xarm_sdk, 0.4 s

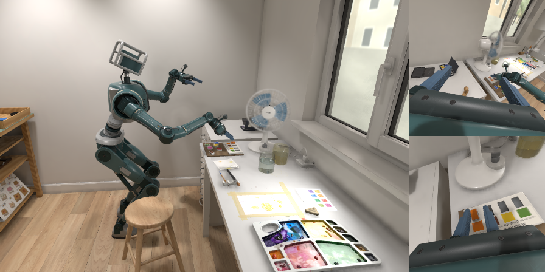R 699 -252 66, 76 -7 -64, -9 -100 0, 29. L 513 133 365, 79 -57 -24, -58 -81 0, 110. Base. Camera 274 -1849 675, 14 93 -34, 99 -14 2
right.set_servo_cartesian([699.3, -251.9, 66.5, 179.8, -49.9, -4.9])
right.set_gripper_position(222)
left.set_servo_cartesian([513.1, 133.1, 364.5, -179.9, -75.9, -35.9])
left.set_gripper_position(850)
base.move(0.0, 0.0, 0.0)

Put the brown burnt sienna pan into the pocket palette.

right.set_servo_cartesian([644.8, -298.3, 71.6, 179.8, -50.0, -30.6])
right.set_gripper_position(239)
left.set_servo_cartesian([513.1, 132.7, 364.6, -179.9, -75.9, -35.9])
base.move(-0.2, 0.1, 0.0)
